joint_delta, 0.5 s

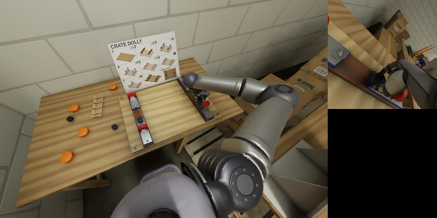R joints 111 73 54 109 -115 -100 137, 413 -387 66, 1 0 -100, -20 -98 0, 14, tips 8 21 104, 14 57 106, 5 38 52, -9 36 47. Torso joints 734. Base. Head -23 57. Camera 115 -30 593, 50 -21 -84, -39 -92 0

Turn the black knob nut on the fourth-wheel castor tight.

R500500501499503499503510t501491500i500507500m500500502r500499501 B500500500
